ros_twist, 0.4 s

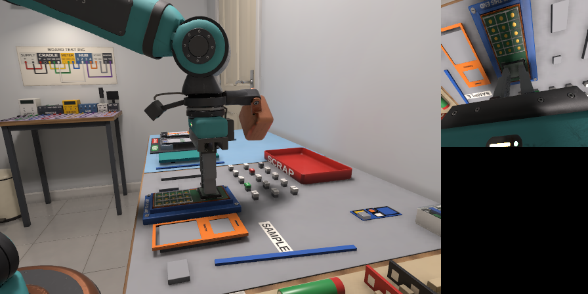R 576 -110 40, 0 -1 -100, -11 99 -1, 18. Camera 547 -539 211, 12 96 -24, 99 -13 -2

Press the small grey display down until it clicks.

twist: {linear: {x: 0.001, y: 0.000, z: -0.037}, angular: {x: 0.00, y: 0.00, z: 0.00}}
gripper: {position: 0.018}
